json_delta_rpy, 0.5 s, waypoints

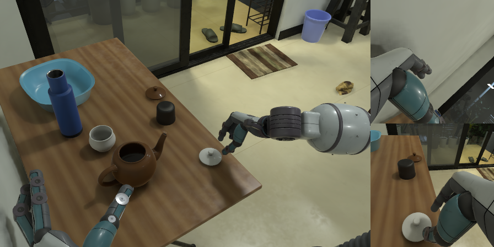R 444 -310 770, 43 15 -89, 33 -95 -1, 22, tips 21 29 153, 22 88 155, 9 54 93. L 665 161 1105, 24 -97 1, -94 -24 -26, 119, tips 21 13 152, 30 -130 154, 6 -130 154. Camera 454 429 1549, 12 -71 -69, -98 -20 4

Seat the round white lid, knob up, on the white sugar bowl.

{"right": {"position": {"x": 29.8, "y": 8.9, "z": -17.6}, "grip": 0.13, "thumb": {"thumb_x": 0.2, "thumb_y": 2.8, "thumb_z": 0.0}, "index": {"index_x": 0.2, "index_y": -3.7, "index_z": 0.1}, "middle": {"middle_x": -1.0, "middle_y": 0.0, "middle_z": 0.0}}, "left": {"position": {"x": 0.7, "y": 0.5, "z": -0.4}}}
